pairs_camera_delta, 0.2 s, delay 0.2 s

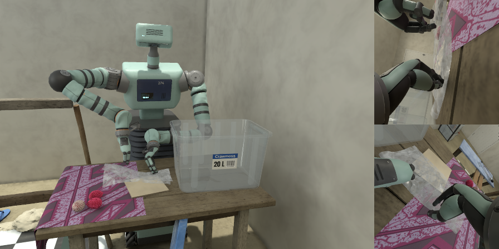R -273 168 1148, -7 87 49, 25 49 -84, 6, tips 12 25 104, 13 52 105, 5 36 63. L -150 216 1161, 37 90 -25, 31 13 94, 0, tips 12 -38 104, 19 -40 105, 3 -39 105. Camera 1109, 2 -97 -24

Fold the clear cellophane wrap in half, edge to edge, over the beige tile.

R: position x=+42 y=+14 z=+22 rotation rx=+0.1 ry=+4.0 rz=-7.4 grip=+1 thumb thumb_x=+0 thumb_y=+0 thumb_z=+0 index index_x=+0 index_y=+0 index_z=+0 middle middle_x=+0 middle_y=+0 middle_z=+0 | L: position x=+0 y=+1 z=+0 rotation rx=+0.1 ry=+0.0 rz=+0.0 thumb thumb_x=+3 thumb_y=-10 thumb_z=-4 index index_x=-3 index_y=+9 index_z=-4 middle middle_x=+1 middle_y=+4 middle_z=-2
